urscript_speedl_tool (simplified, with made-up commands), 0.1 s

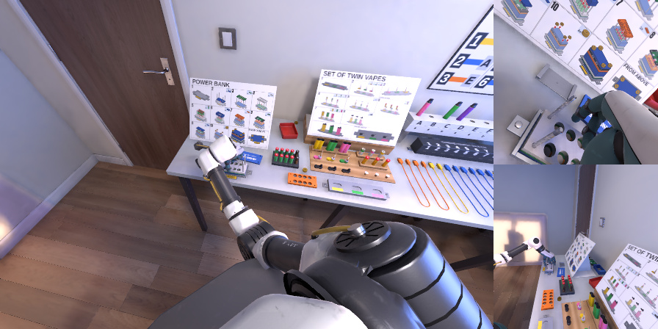R -61 605 533, 0 100 1, 20 -1 98, 41, tips 15 12 126, 21 88 128, 5 49 102, -10 41 58, -22 41 52. Base. Head -32 47. Camera 646, 1 75 66, 100 -2 0

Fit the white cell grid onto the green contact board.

speedl(in_tool([0.000, 0.000, 0.000, 0.00, 0.00, 0.00]), a=5)
rq_move(74)
set_thumb([0.013, 0.007, 0.009])
set_index([-0.028, 0.040, -0.017])
set_middle([0.001, 0.012, 0.014])
set_ring([0.000, 0.000, 0.000])
set_little([-0.002, -0.006, 0.020])
set_base([0.000, 0.000, 0.00])
set_head([0.00, 0.00])
